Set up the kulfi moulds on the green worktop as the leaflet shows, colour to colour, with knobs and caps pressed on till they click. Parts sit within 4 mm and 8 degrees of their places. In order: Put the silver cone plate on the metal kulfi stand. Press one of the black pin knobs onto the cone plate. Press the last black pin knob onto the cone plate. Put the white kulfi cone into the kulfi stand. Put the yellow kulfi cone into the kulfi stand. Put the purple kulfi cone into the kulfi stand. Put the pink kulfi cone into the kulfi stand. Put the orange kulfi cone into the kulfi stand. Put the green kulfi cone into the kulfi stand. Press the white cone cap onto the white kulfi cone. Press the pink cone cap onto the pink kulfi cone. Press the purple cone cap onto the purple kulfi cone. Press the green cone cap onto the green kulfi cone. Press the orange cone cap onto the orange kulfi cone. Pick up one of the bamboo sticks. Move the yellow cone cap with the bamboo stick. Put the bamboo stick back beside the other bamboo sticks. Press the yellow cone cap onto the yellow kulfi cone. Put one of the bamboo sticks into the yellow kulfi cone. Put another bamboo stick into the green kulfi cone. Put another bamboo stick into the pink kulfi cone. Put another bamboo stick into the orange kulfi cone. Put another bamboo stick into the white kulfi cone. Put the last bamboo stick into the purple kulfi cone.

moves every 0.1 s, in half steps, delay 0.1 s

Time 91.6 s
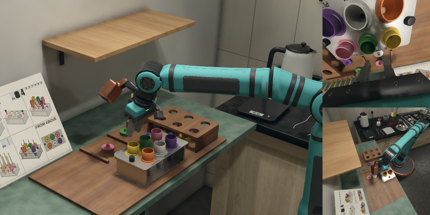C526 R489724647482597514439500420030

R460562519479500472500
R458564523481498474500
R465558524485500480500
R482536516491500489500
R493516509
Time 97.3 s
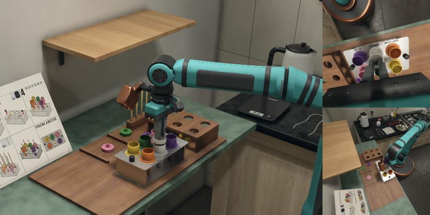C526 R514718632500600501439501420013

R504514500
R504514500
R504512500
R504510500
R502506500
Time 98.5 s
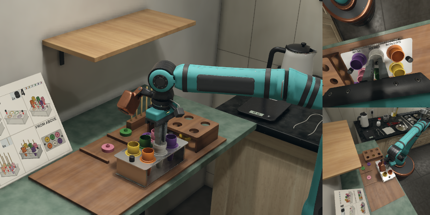C526 R514722632500600501439501420013

hold
R502510500
R502500500
R502490500
R504488500
hold
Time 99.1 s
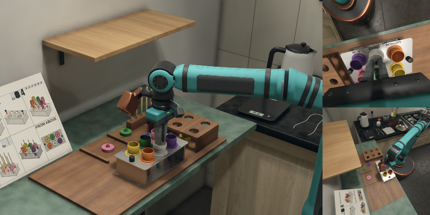C526 R514722632500600501439501420013

hold
hold
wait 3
R502502500
R502506500500500500511
R502506500
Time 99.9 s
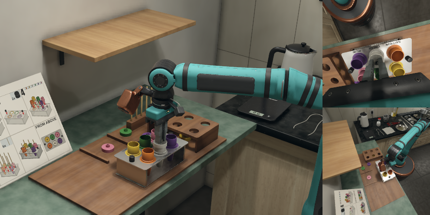C526 R514721632500600501439501420017

hold
hold
hold
hold
R502484500
R502470500
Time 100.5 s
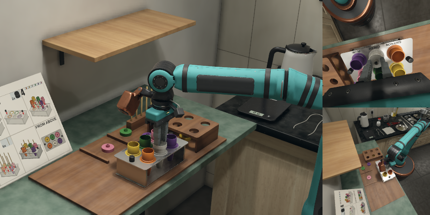C526 R514722632500600501439501420024

R498460502
R493460507
R476464519
R461468529
R454476534
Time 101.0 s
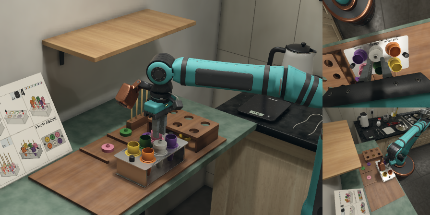C526 R512715634500600501439501420024

R455486532
R450502536
R441518543
R422546558
R409570565
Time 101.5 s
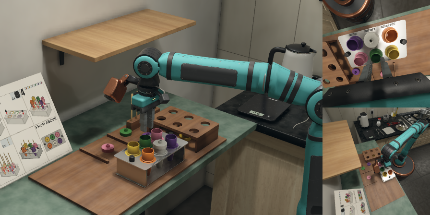C526 R499716642500600501439501420024

R402588572
R398596575
R396586575498500502500
R396572571
R411550561
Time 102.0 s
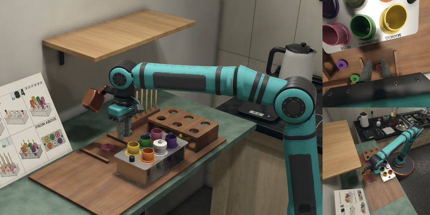C526 R479733656501600500440500420024

R429532547
R457514529
hold
hold
hold
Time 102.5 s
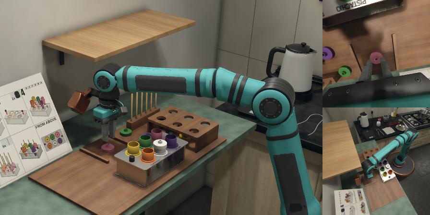C526 R469737663500600500439500420024

hold
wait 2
R504518500
R504536500
R504546500
R504540500
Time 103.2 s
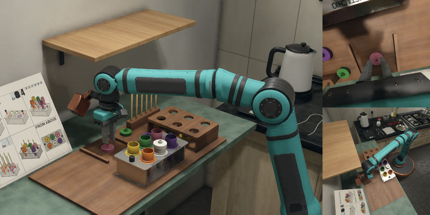C526 R469742663500600500439500420024

R504524500
hold
hold
hold
R502498500500500500482
hold
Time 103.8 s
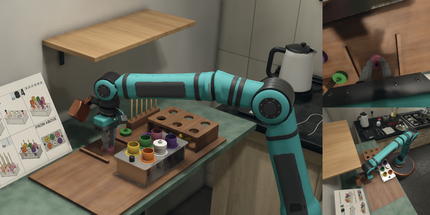C526 R469745663500600500439500420024

hold
hold
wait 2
R502484500
R504470500
R510452497
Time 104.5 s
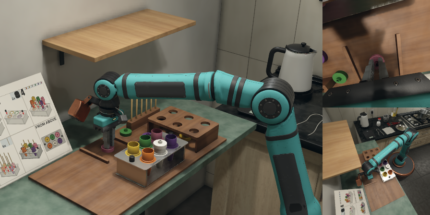C526 R469744663500600500439500420013

R520446496
R529454492
R537466491
R553464486
R566454480
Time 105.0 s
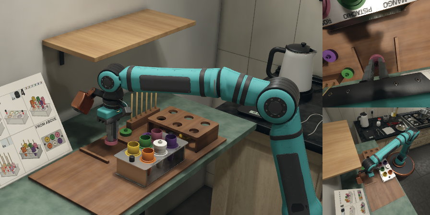C526 R474736662500600500439500420013

R570444479
R566440480
R556446483
R554448483
R564442480
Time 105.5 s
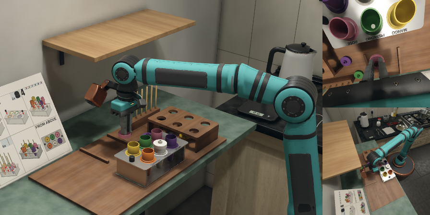C526 R485727658500600500439500420013

R578434477
R578440479
R573452483
R565470488
R566480492
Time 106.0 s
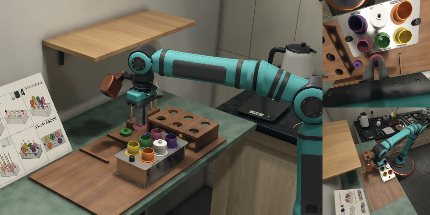C526 R500716655500600500439500420013

R568488494
R566494496
R548498498
R528498499
hold
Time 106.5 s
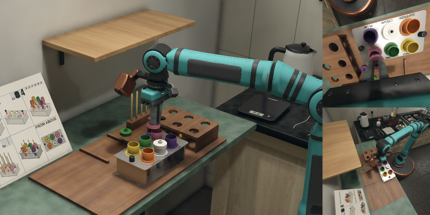C526 R511715654500600500439500420013

hold
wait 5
R506504499
R510508497502500500500
R511514495
R513514494504500502500
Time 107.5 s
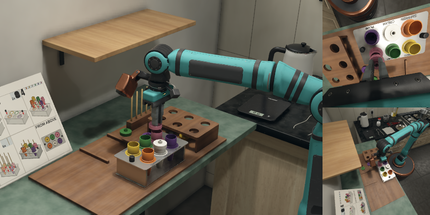C526 R512716654500600500439500420013

R509514495
R508514497
R504514498
R504514500
R502512500
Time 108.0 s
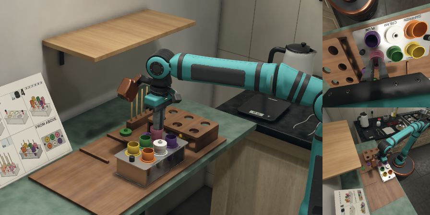C526 R512720653500600502439501420013

R504510500
hold
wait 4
R502504500
R502510500
R502512500
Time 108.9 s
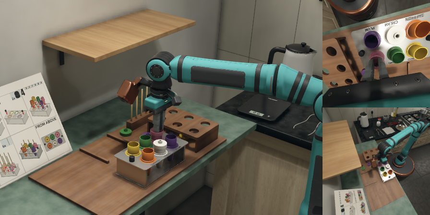C526 R512721653500600502439501420013

R502514500
R502514500
R502512500
R502502500
R504492500
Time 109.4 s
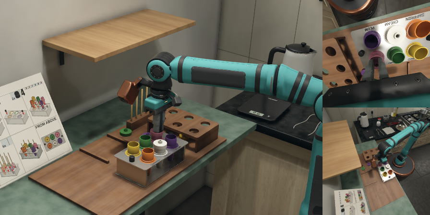C526 R512722653499600502440501420013

R504490500
hold
hold
hold
hold
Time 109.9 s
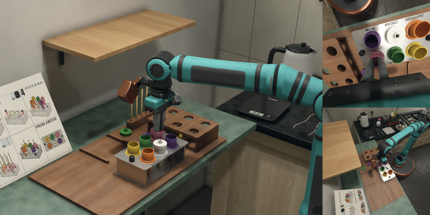C526 R513721653500600502439501420013

hold
hold
R502502500
R502506500500500500511
hold
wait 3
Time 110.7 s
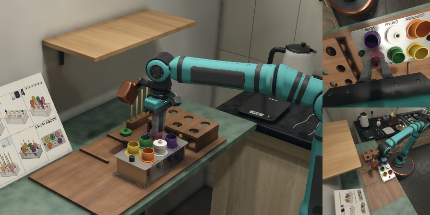C526 R512722653500600502439501420024

hold
R502484500
R502470500500498500500
R502462502500494500500
R500462504500488500500
R498466514500476500500
R493472523500466500500
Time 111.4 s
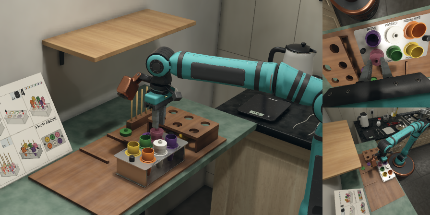C526 R512716654500600502444501417024

R491482529500460500500
R494494531498458500500
R494506533498460500500
R494512537500460500500
R493520545500458500500
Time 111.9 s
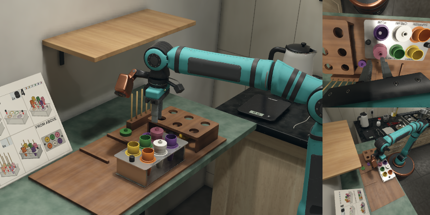C526 R510715660500600501469501405024

R492526553500456500503
R492526551500460500500
R492528547500466500500
R490534554500464500500
R488548564500456500500
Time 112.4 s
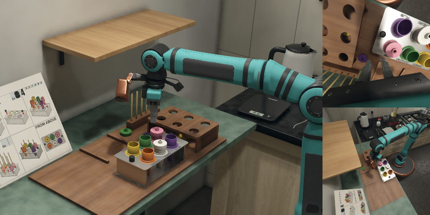C526 R508721670500600501495501400027

R485568580500444500500
R484580587500436498500
R485576578500440500500
R489562562500452500500
R495538539500470500500
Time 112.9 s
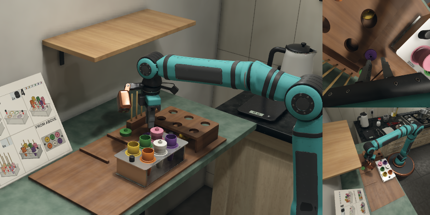C526 R504734684500600500530500405027

hold
R501504506
hold
hold
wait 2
R502516500
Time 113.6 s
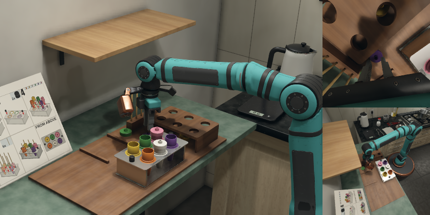C526 R504738688500600500539500408027

R502534500
R504544500
R504540500500500502500
R504524500
hold
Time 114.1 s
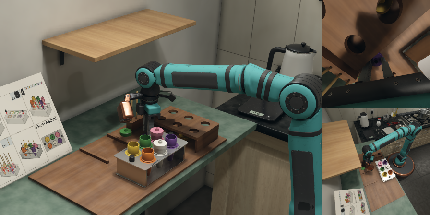C526 R504745688500600500539500408027

hold
R502498500
R502498500500500500479
hold
hold
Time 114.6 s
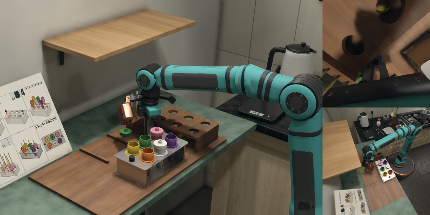C526 R504745688500600500539500408012

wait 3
R504484498
R505468493
R510442481
R518418464
R526390445
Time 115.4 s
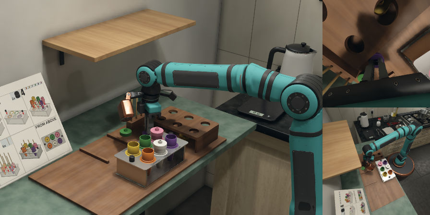C526 R505739685500600500539500408012

R534372429
R540370417
R545384408
R542414410
R539446421
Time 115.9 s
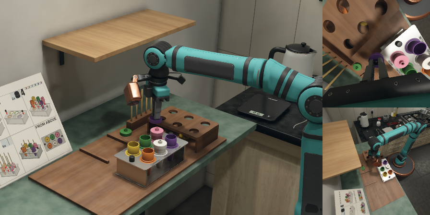C526 R511718672499600501539501408012

R532472432
R530488434
R535498419
R539504403
R536508401
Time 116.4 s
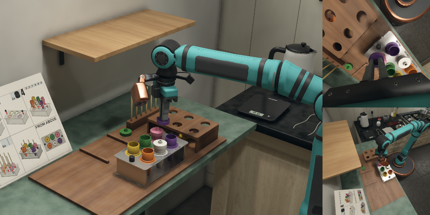C526 R518713655500600500539500408012

R530510416
R518510446
hold
hold
hold
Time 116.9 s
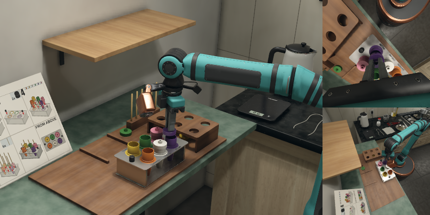C526 R522715644500600500539500408012

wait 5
R506502501
R510508503
R513512505
R513514505502500502500
R510514503
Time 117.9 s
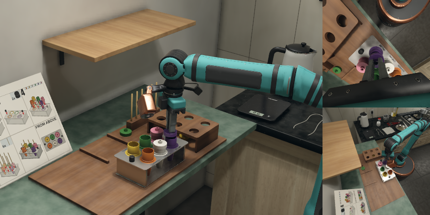C526 R523717645500600500539500408012

R506514501
R504514502
R502514500
R502514500
R504510500
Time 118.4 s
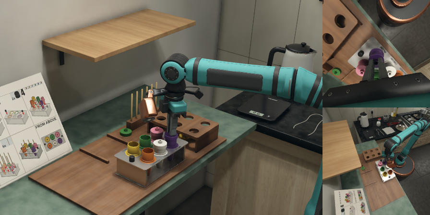C526 R523720645499600501539501408012

R504506500
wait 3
R502504500
R502508500
R502512500
R502514500
R502514500
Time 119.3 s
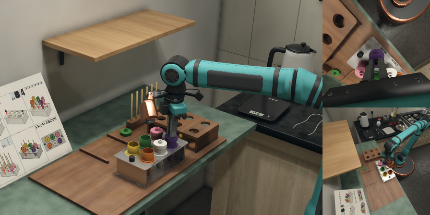C526 R524722645499600501539501408012

R502512500
R502502500
R502492500
R502490500
hold
R504492498
hold
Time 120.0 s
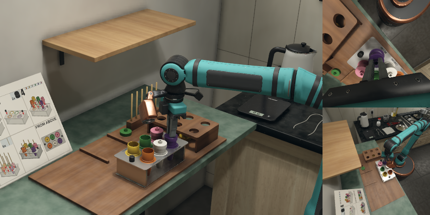C526 R523721645499600501539501408012

hold
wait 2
R502502500
R502506500500500500512
hold
hold
